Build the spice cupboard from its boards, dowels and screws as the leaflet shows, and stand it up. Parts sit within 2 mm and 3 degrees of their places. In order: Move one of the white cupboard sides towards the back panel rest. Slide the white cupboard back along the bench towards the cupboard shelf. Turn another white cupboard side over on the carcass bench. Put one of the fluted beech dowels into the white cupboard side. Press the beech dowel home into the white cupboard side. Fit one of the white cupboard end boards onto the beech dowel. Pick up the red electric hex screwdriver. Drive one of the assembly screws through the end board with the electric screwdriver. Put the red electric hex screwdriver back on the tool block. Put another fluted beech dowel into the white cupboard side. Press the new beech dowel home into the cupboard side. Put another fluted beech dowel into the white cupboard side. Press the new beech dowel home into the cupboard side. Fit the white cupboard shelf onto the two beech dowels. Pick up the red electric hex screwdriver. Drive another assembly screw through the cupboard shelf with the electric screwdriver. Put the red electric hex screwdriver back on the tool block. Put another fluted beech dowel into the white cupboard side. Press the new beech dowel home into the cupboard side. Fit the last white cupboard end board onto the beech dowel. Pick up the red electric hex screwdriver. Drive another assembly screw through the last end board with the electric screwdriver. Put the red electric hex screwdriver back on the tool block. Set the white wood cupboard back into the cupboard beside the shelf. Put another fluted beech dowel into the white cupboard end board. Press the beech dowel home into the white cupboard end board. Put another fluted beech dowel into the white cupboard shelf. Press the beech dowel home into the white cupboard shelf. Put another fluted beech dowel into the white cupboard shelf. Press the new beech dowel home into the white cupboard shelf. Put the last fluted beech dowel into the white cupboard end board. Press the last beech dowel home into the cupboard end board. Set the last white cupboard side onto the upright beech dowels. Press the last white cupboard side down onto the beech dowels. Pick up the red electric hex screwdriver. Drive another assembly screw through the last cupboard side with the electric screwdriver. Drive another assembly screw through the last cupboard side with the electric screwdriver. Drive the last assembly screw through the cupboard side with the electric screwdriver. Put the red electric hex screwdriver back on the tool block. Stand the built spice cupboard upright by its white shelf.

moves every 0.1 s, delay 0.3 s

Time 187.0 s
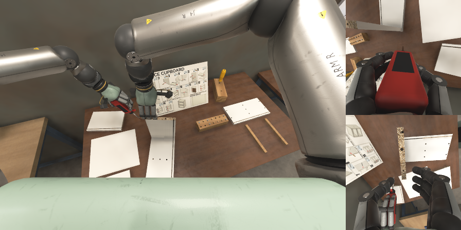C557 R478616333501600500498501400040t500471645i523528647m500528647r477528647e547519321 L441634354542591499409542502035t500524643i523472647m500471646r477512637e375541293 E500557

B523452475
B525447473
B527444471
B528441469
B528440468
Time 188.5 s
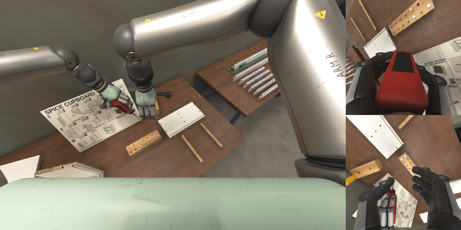C558 R477616333500600500498500400040t500471645i523528647m500528647r477528647e543519320 L439634353541591498409541502035t500524643i523472647m500471646r477512637e371541291 E500557

hold
hold
hold
hold
R504499500
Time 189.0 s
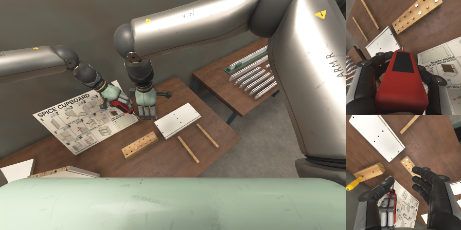C558 R477616333501600500498500400040t500471645i523528647m500528647r477528647e547519321 L440634353541591498409541502035t500524643i523472647m500471646r477512637e375541293 E500557

hold
hold
hold
R511500500501501500500 L505498507499498503500
R525501502502503500500 L512499518498496507500
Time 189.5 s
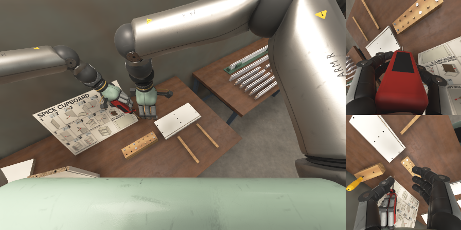C558 R477616333500600500498500400040t500471645i523528647m500528647r477528647e546519321 L440634353541591498409541502035t500524643i523472647m500471646r477512637e374541293 E500557

R541502504502504500500 L520499530498493511500
R552503506503505499500 L523499537497490514500
R559504507503506499500 L526499544497488516500
R561503506504507499500e550498495 L526500547498488517500e574495546
R561503506504507499500e551498491 L524500543499488517500e576498539
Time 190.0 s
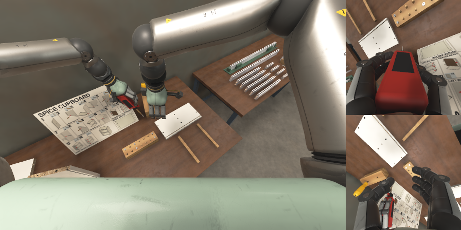C558 R490617335501600503493503400040t500471645i523528647m500528647r477528647e556519322 L446634363531595498405530493035t500524643i523472647m500471646r477512637e383539302 E500557

R562503506504507499500e551500489 L520498535500490514500e572503526
R562504506504507499500e552503485 L514498524501493510500e556505518
R561504505504507499500e551504482 L509498515501495507500
R561503506504507499500e550506479 L503498506
R561503507504507499500e549507475
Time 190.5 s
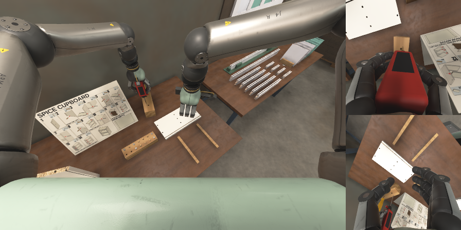C558 R522619339503599510480510403040t500471645i523528647m500528647r477528647e583518318 L456635385504600498404503473035t500524643i523472647m500471646r477512637e418538323 E500557

R560504506504507499500e547508472
R561503506505507499500e545511469 L499499498501500500500
R561503507505506500500e542512466
R561504507504506500500
R555503506504506500500
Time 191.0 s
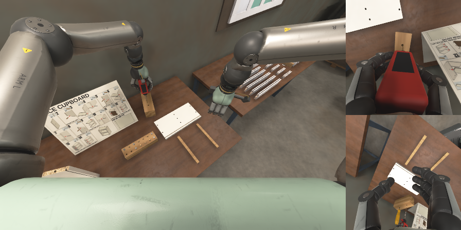C558 R556622343505598517468518407040t500471645i523528647m500528647r477528647e611521305 L458635389500600498405499470035t500524643i523472647m500471646r477512637e428539325 E500557

R547502504503506499500
R533501503503504499500 L498498498
R519500502502502499500
R509499500
R502499499500501500500
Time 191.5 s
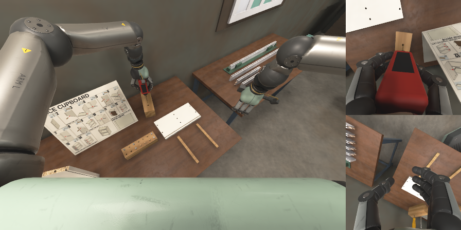C558 R585624347507597523458524412040t500471645i523528647m500528647r477528647e631529286 L458635389500600499405499470035t500524643i523472647m500471646r477512637e427539325 E500557

R499499499
hold
hold
hold
R498498498
R497498498
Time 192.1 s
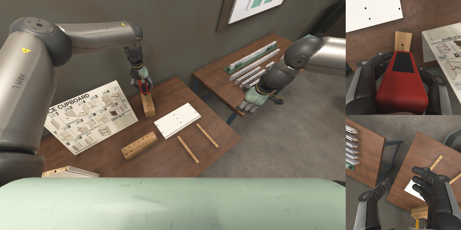C558 R589624348507597524457524413040t500471645i523528647m500528647r477528647e634531282 L458636389500600499405499470035t500524643i523472647m500471646r477512637e427539325 E500557

hold
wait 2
L500502497
L500506496
L500508496
L499508498
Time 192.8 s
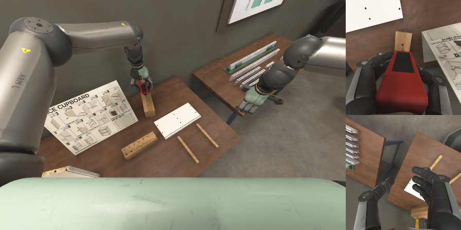C558 R589624348507597524457525413040t500471645i523528647m500528647r477528647e634531283 L458635389500600499405499470035t500524643i523472647m500471646r477512637e427539325 E500557

L499507498
R499499499 L499506498
L499505498
L499504498
hold
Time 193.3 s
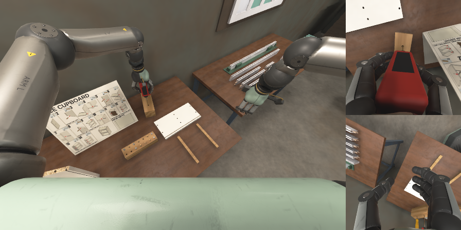C558 R589624348507597524457524413040t500471645i523528647m500528647r477528647e634531283 L458640388500600499405499470035t500524643i523472647m500471646r477512637e427542325 E500557

hold
hold
hold
hold
L498498498
hold
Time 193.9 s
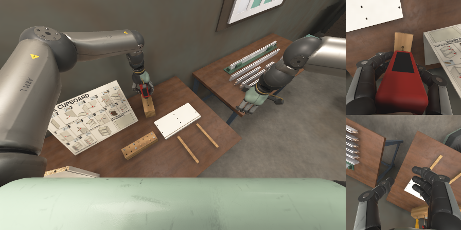C558 R589624348507597524457525413040t500471645i523528647m500528647r477528647e634531283 L458643388500600499405499470035t500524643i523472647m500471646r477512637e428543326 E500557

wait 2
L499504498
L499511498
L499515498
L499516499i500526492m500528491
L499516499
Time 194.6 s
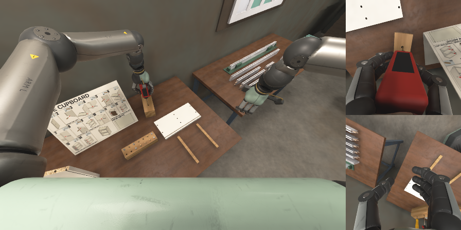C558 R589624348507597524457525413040t500471645i523528647m500528647r477528647e634531283 L458643388500600499405499470035t500524643i523472647m500471646r477512637e427544326 E500557

L499516498
L499513498
L499510497
L499505498
L498500498
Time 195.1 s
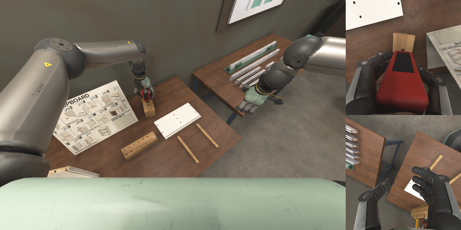C558 R589624348507597524457524413040t500471645i523528647m500528647r477528647e634531283 L458653388500600499405499469035t500524643i523471647m500471646r477512637e429550326 E500557

hold
hold
L499499498t500471486i500520495m500521494
Lt500490497i500507499m500508499
Lt500501500i500499500m500500501
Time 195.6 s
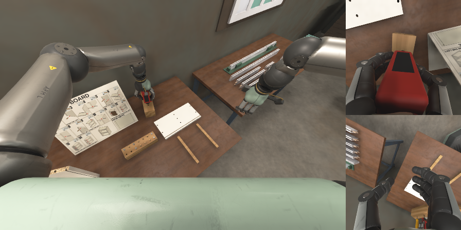C558 R589624348507597524457524413040t500471645i523528647m500528647r477528647e634531283 L458656388500600499405500470035t500524643i523471647m500471646r477512637e430552326 E500557

Lm500499500r500499500
hold
Lt500500499i500500499m500499499r500498500
Lt500502500i500498500m500498500r500496501
Lt500507500i500494500m500493500r500486505
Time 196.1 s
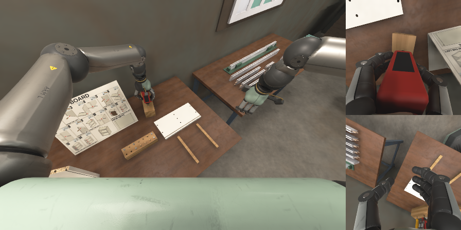C558 R589624348507597524457525413040t500471645i523528647m500528647r477528647e634531283 L458656388500600499405499470040t500526644i523469647m500469647r477512637e430553326 E500557

Lt500513501i500490500m500490500r500476508
Lt500514501i500489500m500489500r500474507
Lt500511501i500491500m500491500r500473506
Lt500506500i500496500m500496500r500473503
Lt500502500i500499500m500499500r500477502
Li500502500m500501500
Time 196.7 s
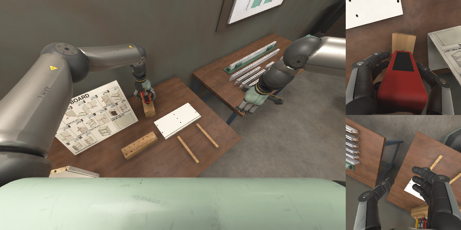C558 R589624348507597524457525413040t500471645i523528647m500528647r477528647e634531283 L458656388500600499405499470059t500536645i523461647m500460647r477491643e430552326 E500557

Li500503500m500502500r500492500
Li500503500m500503500
Lm500504500
Lr500499500
Li500501500
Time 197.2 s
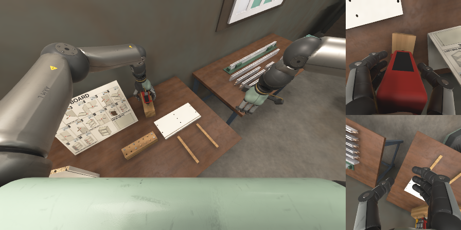C558 R589624348507597524457525413040t500471645i523528647m500528647r477528647e634531283 L458656388500600499405499470067t500541645i523458647m500456647r477462647e430552326 E500557

L499497499
L499490499
L499480499
L499469498
L499462498e498476499
L499457499e497472498
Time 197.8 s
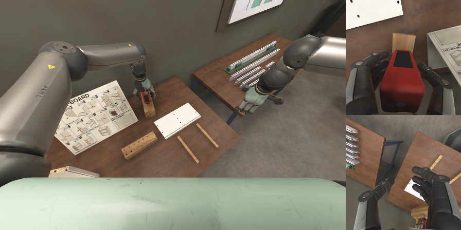C558 R589624348507597524457524413040t500471645i523528647m500528647r477528647e634531283 L458654388500600499405499470064t500541645i523460647m500460647r477461647e430551326 E500557

L499455499
L499457498
L499461498
L499469499
L498478499
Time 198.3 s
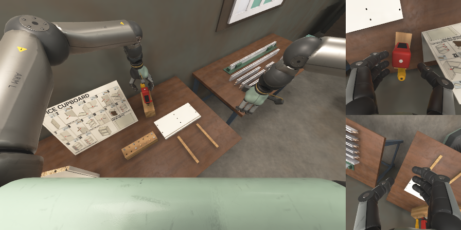C558 R589624348507597524457525413040t500471645i523528647m500528647r477528647e634531283 L458632388500600499405499470064t500541645i523460647m500460647r477461647e426538325 E500557

L499489498
L499496498
hold
hold
hold
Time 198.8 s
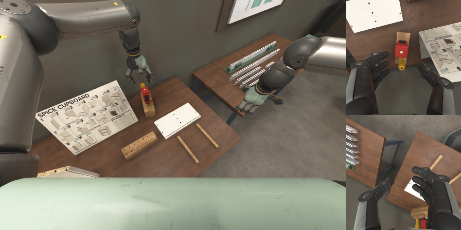C558 R589624348507597524457525413040t500471645i523528647m500528647r477528647e634531283 L458620388500600499405499470064t500541645i523460647m500460647r477461647e426530324 E500557

hold
Rt500497501i500504501m500502501r500504501
Rt500486504i500517502m500513503r500517502 L499499498500499499500
Rt500474504i500543500m500530503r500543500
Rt500463501i500566485m500540500r500566485 L498500499500500500500
Rt500466498i500556481m500534497r500556481
hold
Rt500486496i500515489r500514490
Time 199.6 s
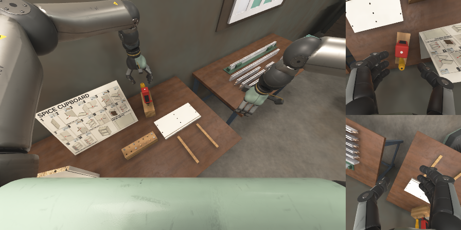C558 R589624348507597524457525413074t500455649i523555650m500547651r477555650e634531283 L458620388500600499405500469064t500541645i523460647m500460647r477461647e426530324 E500557

Ri500506495r500507495 L499499498
Rr500503498
R499498499t500501499i500501499m500497500r500501499 L499499498
R499497499t500505499m500494499
R499496499t500509500m500491500
